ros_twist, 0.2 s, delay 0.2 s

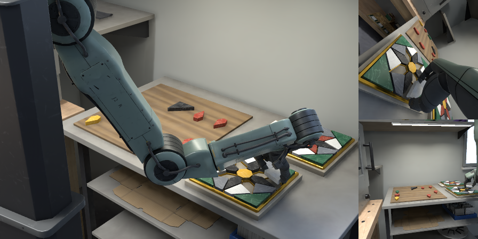R 481 -347 60, 31 -14 -94, 41 91 0, 32, tips 20 20 149, 20 89 150, 8 54 75, -13 52 68. Base. Camera -633 -633 821, 78 41 -47, 47 -88 1

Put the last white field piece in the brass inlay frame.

twist: {linear: {x: 0.002, y: -0.002, z: -0.034}, angular: {x: -0.03, y: -0.03, z: 0.05}}
gripper: {position: 0.017}
thumb: {thumb_x: 0.000, thumb_y: 0.000, thumb_z: 0.000}
index: {index_x: 0.000, index_y: 0.000, index_z: 0.000}
middle: {middle_x: 0.000, middle_y: 0.000, middle_z: 0.000}
ring: {ring_x: 0.000, ring_y: 0.000, ring_z: 0.000}
cmd_vel: {linear: {x: 0.000, y: 0.000}, angular: {z: 0.00}}
